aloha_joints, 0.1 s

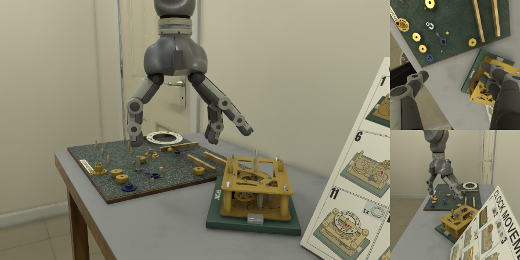R joints -51 39 -45 119 32 45 -15, 512 105 122, 1 -1 -100, 94 -34 1, 120, tips 0 -74 176, 30 67 178, 0 68 178, -30 124 157. Torso joints 878. Base. Camera 267 -438 267, 45 86 -22, 89 -46 1
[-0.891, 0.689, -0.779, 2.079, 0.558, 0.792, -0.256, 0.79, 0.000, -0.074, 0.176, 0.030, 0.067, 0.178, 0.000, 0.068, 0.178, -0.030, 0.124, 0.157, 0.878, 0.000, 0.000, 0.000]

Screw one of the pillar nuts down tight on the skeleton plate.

[-1.002, 0.660, -0.773, 2.157, 0.602, 0.737, -0.190, 0.67, 0.000, -0.067, 0.176, 0.030, 0.055, 0.178, 0.000, 0.057, 0.178, -0.030, 0.124, 0.158, 0.877, 0.000, 0.000, 0.000]
